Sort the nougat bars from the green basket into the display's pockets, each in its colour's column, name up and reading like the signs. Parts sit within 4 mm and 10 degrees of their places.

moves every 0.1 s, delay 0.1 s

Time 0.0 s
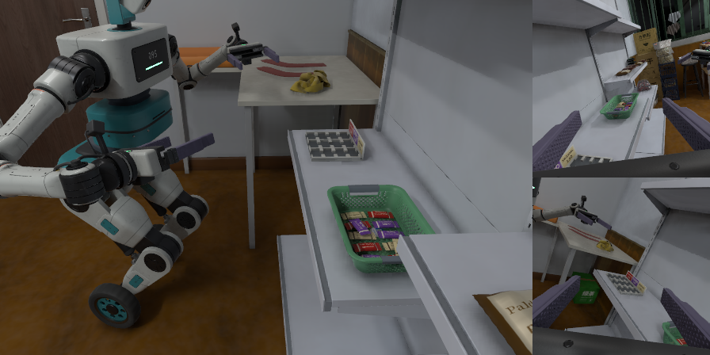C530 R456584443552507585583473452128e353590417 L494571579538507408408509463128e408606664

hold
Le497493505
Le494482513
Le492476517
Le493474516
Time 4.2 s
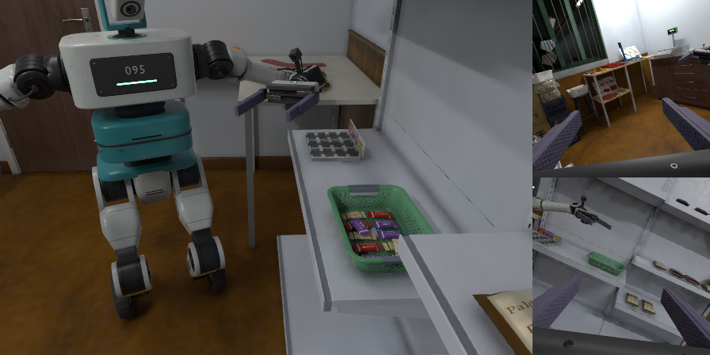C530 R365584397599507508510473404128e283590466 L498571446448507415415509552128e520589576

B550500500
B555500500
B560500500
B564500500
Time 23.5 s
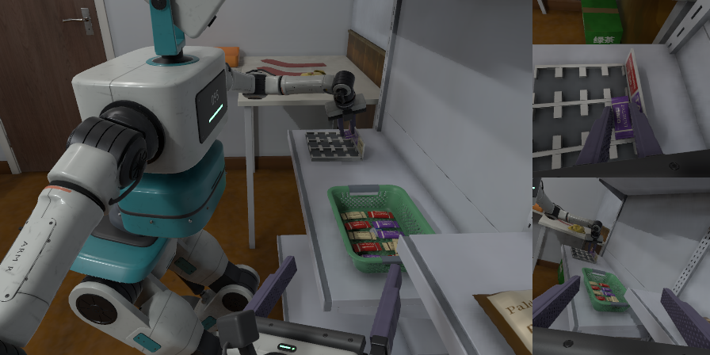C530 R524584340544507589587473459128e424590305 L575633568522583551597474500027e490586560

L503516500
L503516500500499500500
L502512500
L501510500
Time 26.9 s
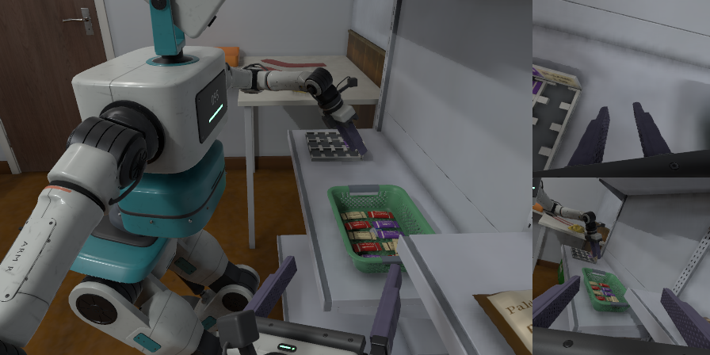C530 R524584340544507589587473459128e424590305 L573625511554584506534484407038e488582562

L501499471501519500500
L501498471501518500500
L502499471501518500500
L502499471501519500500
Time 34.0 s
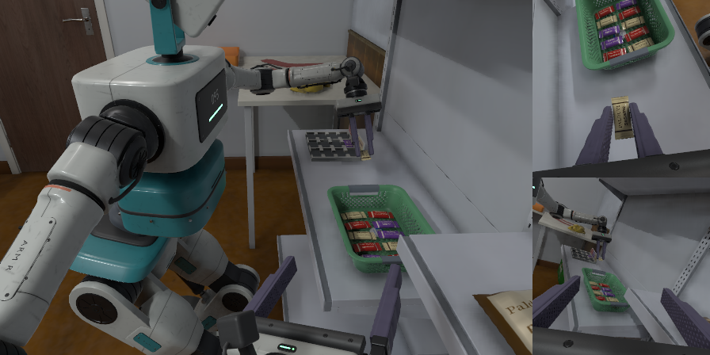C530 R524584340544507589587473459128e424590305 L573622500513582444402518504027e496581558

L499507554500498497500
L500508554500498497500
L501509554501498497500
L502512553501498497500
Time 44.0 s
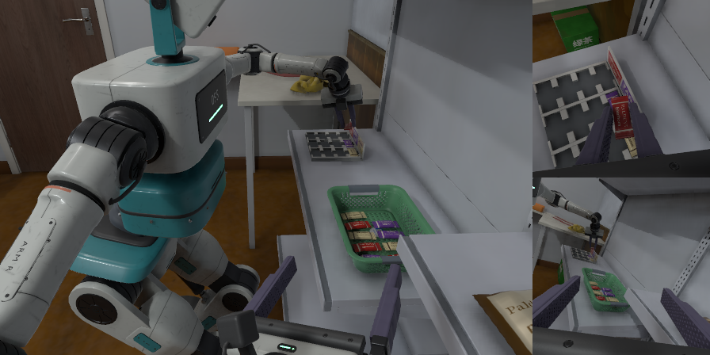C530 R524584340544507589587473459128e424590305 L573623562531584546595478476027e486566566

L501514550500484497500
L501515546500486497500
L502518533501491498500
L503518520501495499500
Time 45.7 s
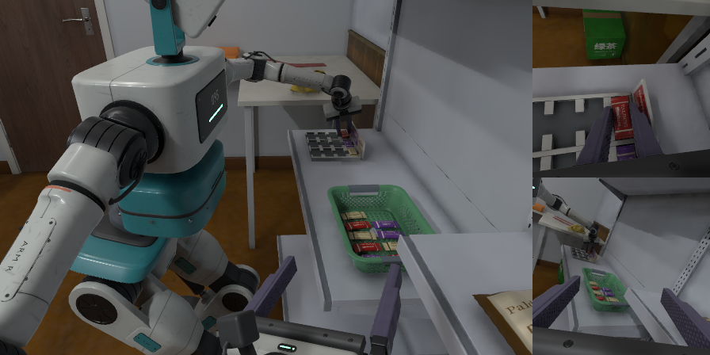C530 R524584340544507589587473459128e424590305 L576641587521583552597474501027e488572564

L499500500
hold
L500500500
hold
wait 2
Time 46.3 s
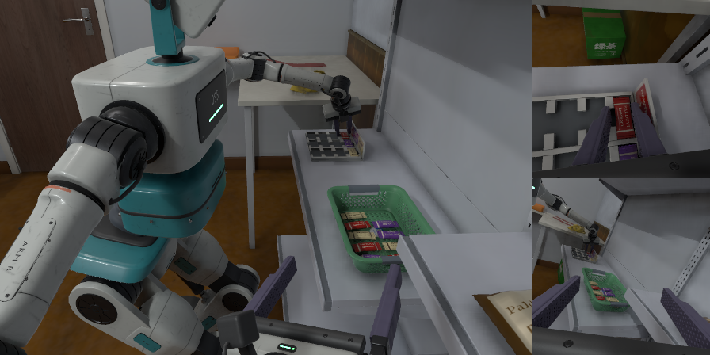C530 R524584340544507589587473459128e424590305 L575641587522583552597474501032e488571565

L498492500
L496484497500501500500
L494480484500503500500
L493480470500506501500
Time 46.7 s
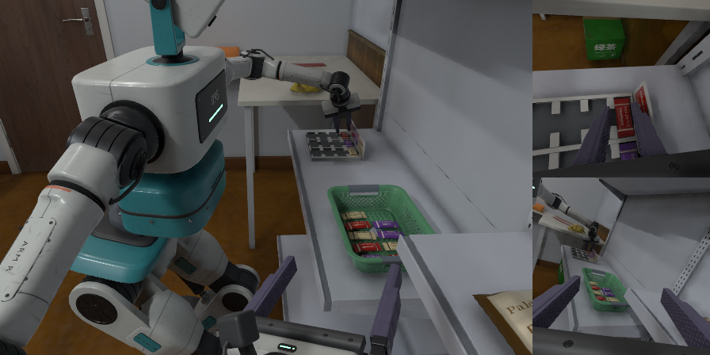C530 R524584340544507589587473459128e424590305 L574637586522583552597474500032e487570565

L493483458500511502500
L493486451500514503500
L493490447500516503500
L494492447500516503500
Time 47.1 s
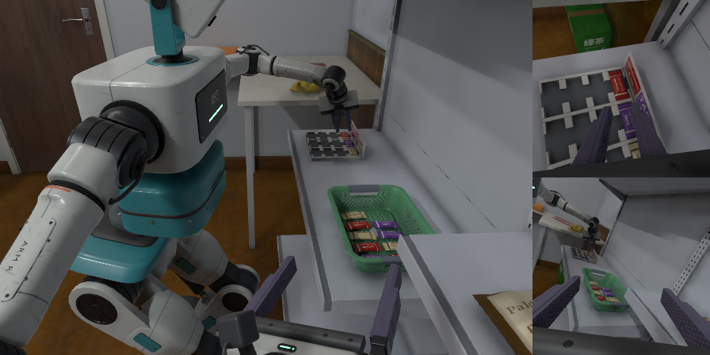C530 R524584340544507589587473459128e424590305 L571629566529583547596476482032e484567567

L495493447501516503500
L496494446501516503500
L496495445501516503500
L496496445501517503500e518509491
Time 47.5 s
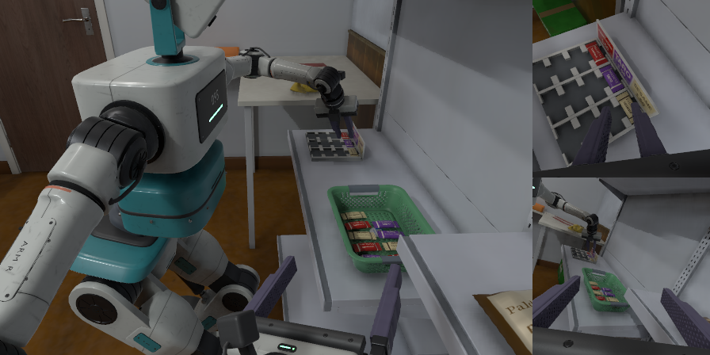C530 R524584340544507589587473459128e424590305 L568626542537584541589481459032e487569565

L496497446501517503500e521507489
L496497446501516503500e523511487
L497498445501516503500
L497498445501516502500
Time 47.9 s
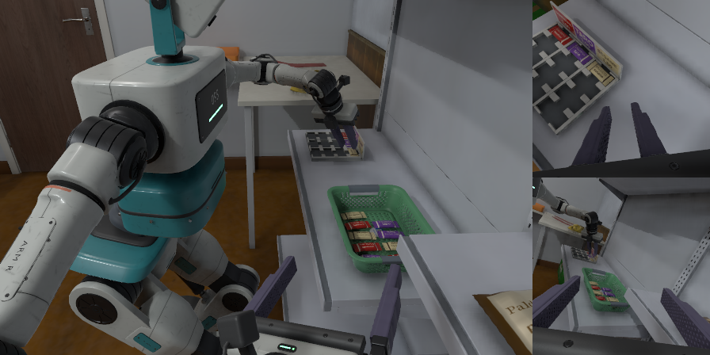C530 R524584340544507589587473459128e424590305 L566624518543584532576485437032e496573560

L497499445501516502500
L497499445502516502500
L498499446502516502500e529508472
L498500445502517501500e529497473
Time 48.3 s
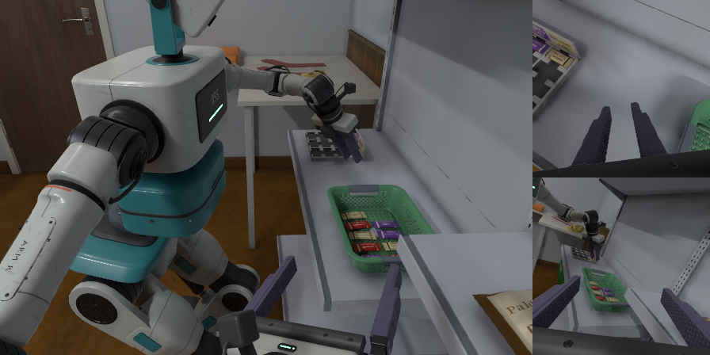C530 R524584340544507589587473459128e424590305 L565624493547585523559490420032e509580550

L498500445502517501500e530489471
L497500445502516502500e529490467
L497501446502516502500e526489466
L498503446502517501500e522492465
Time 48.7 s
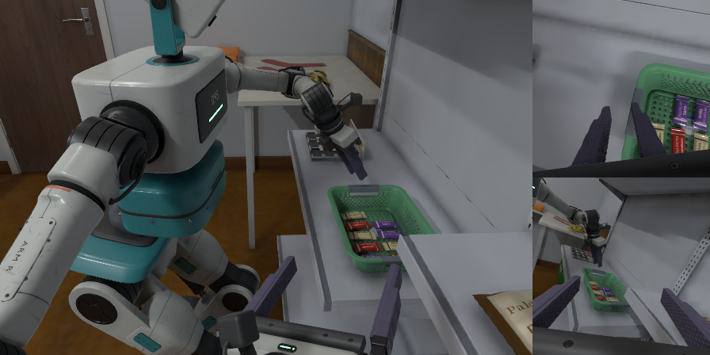C530 R524584340544507589587473459128e424590305 L563624469550585515537494407032e522577535

L498504445502517501500e519498463
L497505445502517501500
L497508446502516500500
L498512450501515500500
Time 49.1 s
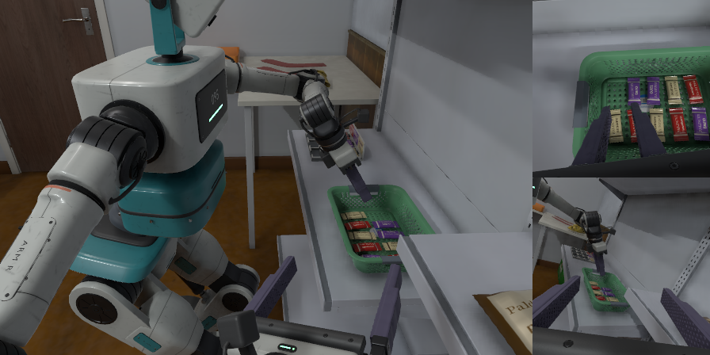C530 R524584340544507589587473459128e424590305 L562626445551586505512499401032e531576518

L499516463500510500500
L499518478500505500500
L499512489
hold
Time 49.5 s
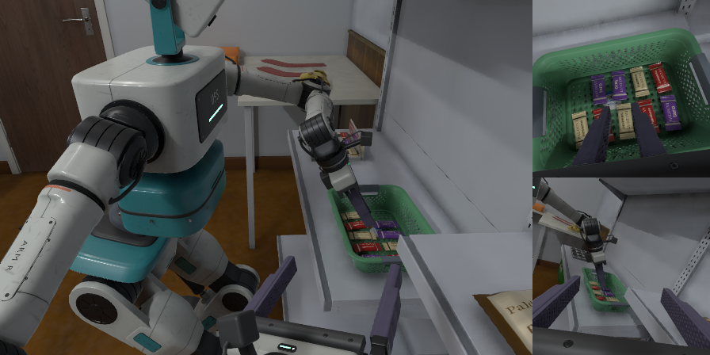C530 R524584340544507589587473459128e424590305 L561633431552586500499500400032e533579506

hold
hold
L501510501500501500500
L501519501
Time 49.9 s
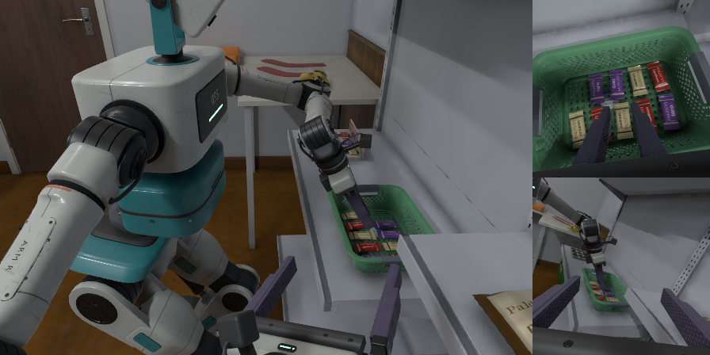C530 R524584340544507589587473459128e424590305 L561633430552586499499500400032e533579505

L501521501
L500518500
L500513500
L500508500
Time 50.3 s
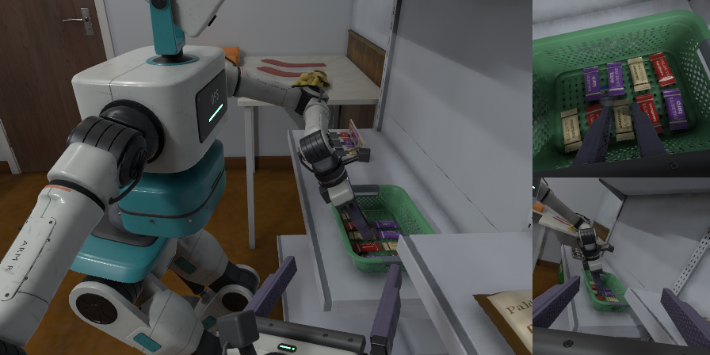C530 R524584340544507589587473459128e424590305 L562642430552586499499500400032e532583506

hold
L500501500
L500500500500500500491
hold
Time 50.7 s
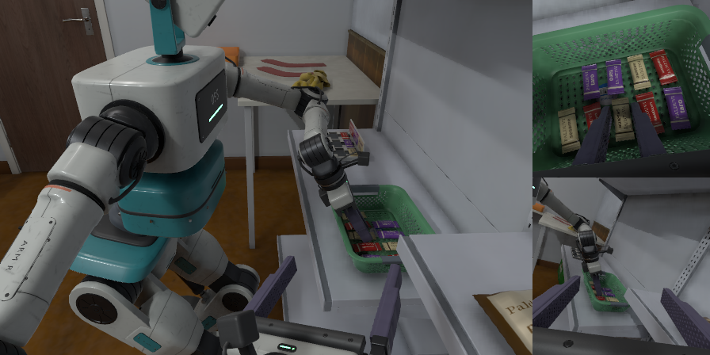C530 R524584340544507589587473459128e424590305 L562644430552586499498500400032e531584506

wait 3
L500500500500500500495
hold
hold
L500492500
L500484502500499500500
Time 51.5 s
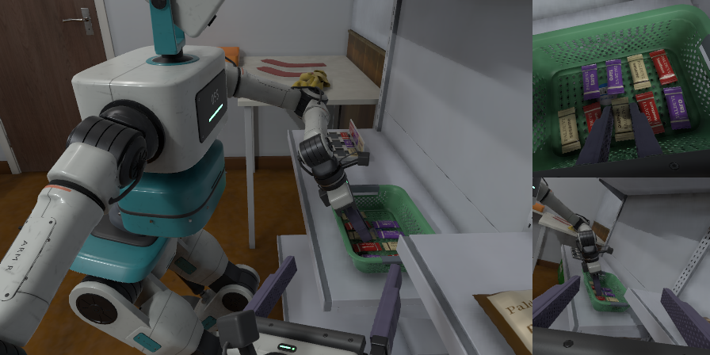C530 R524584340544507589587473459128e424590305 L562644430552586499498500400027e531584506

L500476514500495500500
L501472527500491500500
L502473537500486500500e501479520
L501477543500482500500e501472522
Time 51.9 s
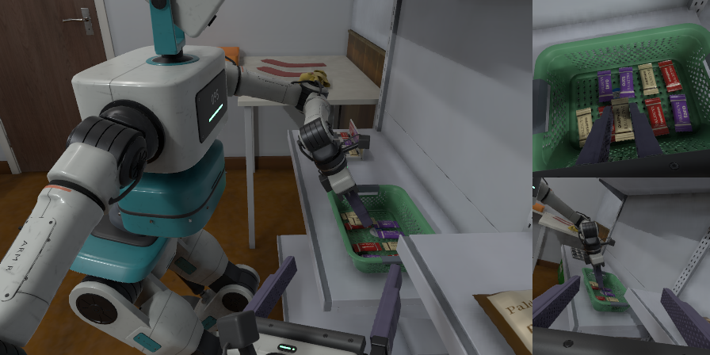C530 R524584340544507589587473459128e424590305 L562634437552585502505500400027e532580510

L501479545500481501500e500465522
L502480547501481501500e497465524
L502482548501481501500e494467523
L501484548500480500500e491471525
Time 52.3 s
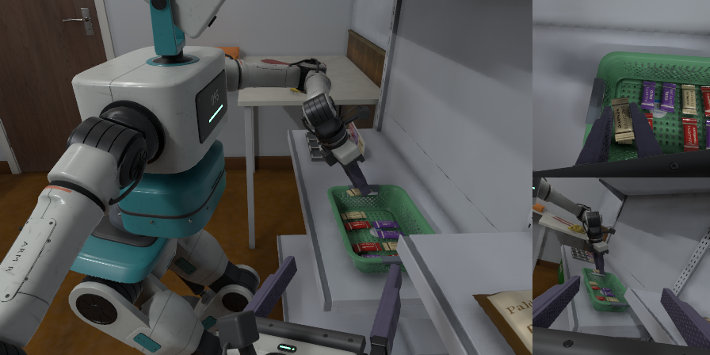C530 R524584340544507589587473459128e424590305 L563624456549586516533499405027e531566521

Re500498500 L501487549500480500500e488475525
L502489550501481501500e486481525
L502493550501481501500
L502495550500481500500
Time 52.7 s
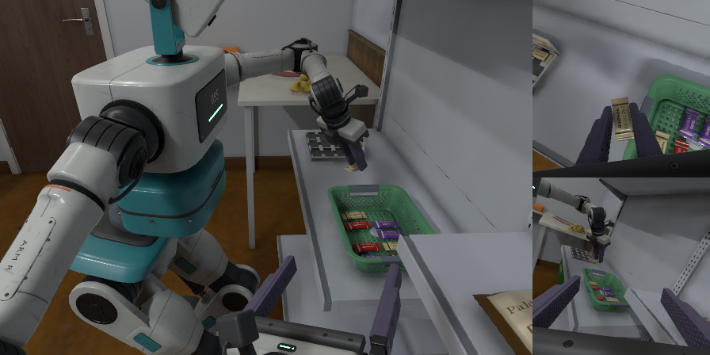C530 R524584340544507589587473459128e424590305 L564618478542586530559499419027e526556532

L502499550500481500500
L501503550501481500500
L501506550501481500500
L502507550501481500500
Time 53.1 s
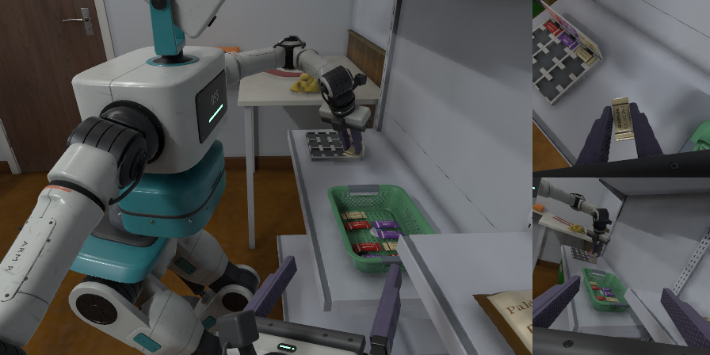C530 R524584340544507589587473459128e424590305 L564617500531586540580500440027e518557544

L502509549501481500500e484501516
L502511549500481500500
L502513548500481499500
L501515548500481499500
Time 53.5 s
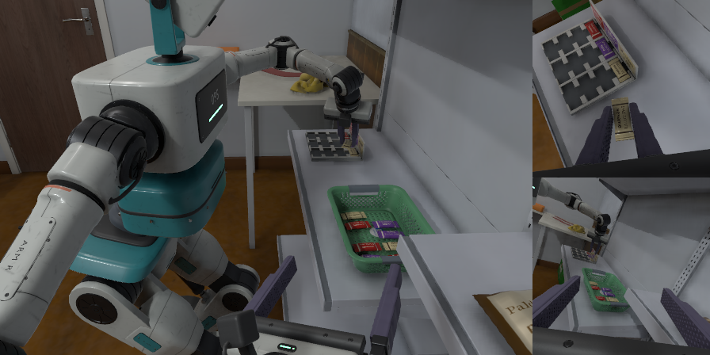C530 R524584340544507589587473459128e424590305 L565622523517586548594500466027e511558551

L501517547501482500500
L502518544501483500500
L502519535500487500500
L501519523500493499500
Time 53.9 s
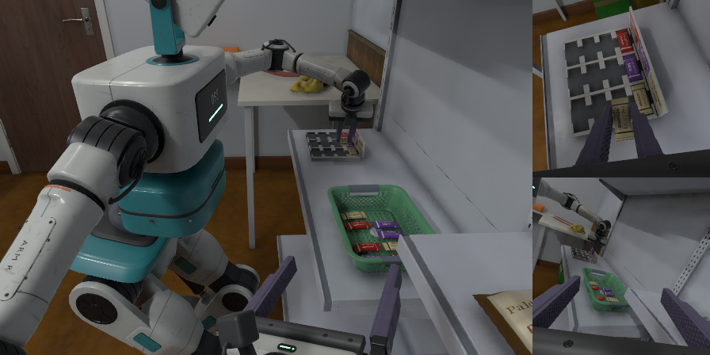C530 R524584340544507589587473459128e424590305 L566629543503586551600500494027e506561555

L500511511
L500503503
L500500500500500500500
hold
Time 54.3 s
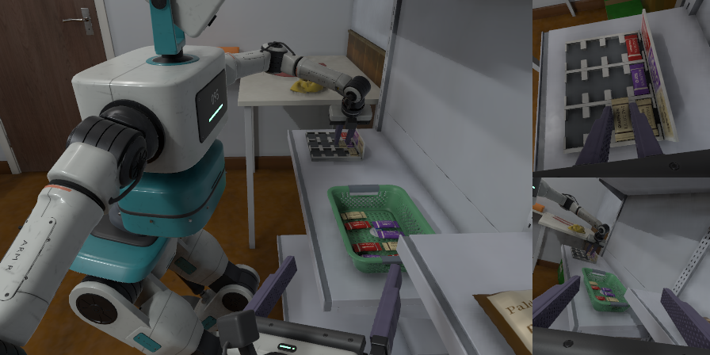C530 R524584340544507589587473459128e424590305 L566634550500586552600499500027e505562556

L500501499
L500507499
L499515499500500501500
L499516500
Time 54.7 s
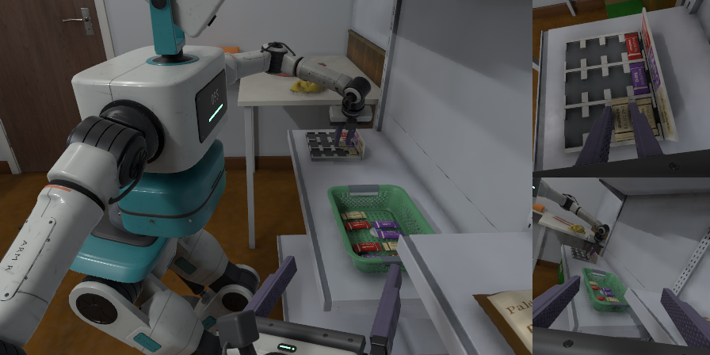C530 R524584340544507589587473459128e424590305 L566636550500586552600500501027e505563556

L500513500
L500509500
L500507500500500500515e500498500
L500503500500500500505
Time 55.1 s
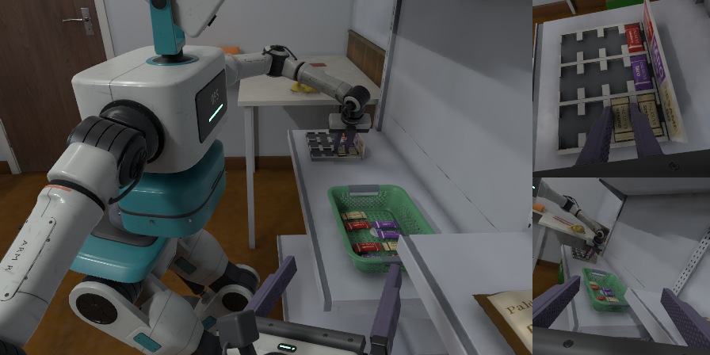C530 R524584340544507589587473459128e424590305 L566642550499586552600501501027e506565555

L500500499
hold
hold
L500500500
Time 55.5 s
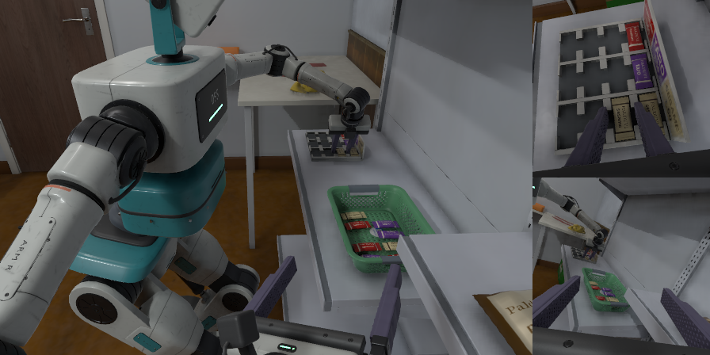C530 R524584340544507589587473459128e424590305 L566642550499586552600501501036e507564555

hold
hold
hold
L500492500
L500484498
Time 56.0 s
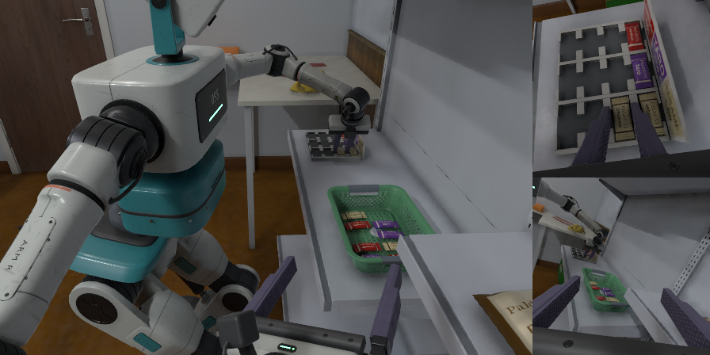C530 R524584340544507589587473459128e424590305 L566642550499586552600501501032e506564555

L501479487500504500500
L503478474500509500500
L504480464500513500500
L505485460500516500500
